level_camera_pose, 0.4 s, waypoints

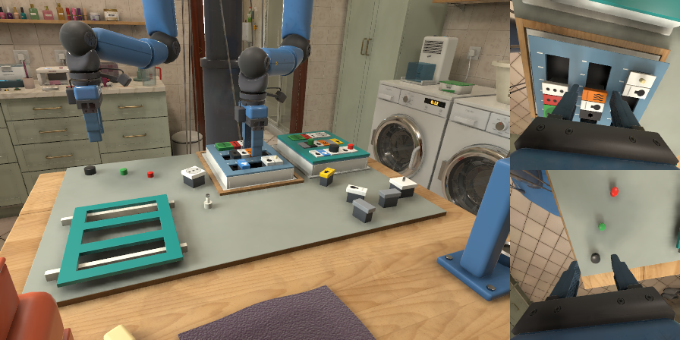R -400 263 789, 0 100 0, 34 0 -94, 58. L -1 311 835, 0 100 0, 35 0 -94, 58. Base. Camera 386, 1 41 91, 100 -2 0
R400566447500600500534500406058 L500578459500600500535500406058 B500500500

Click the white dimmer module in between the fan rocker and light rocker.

L514570454500600500535500406058
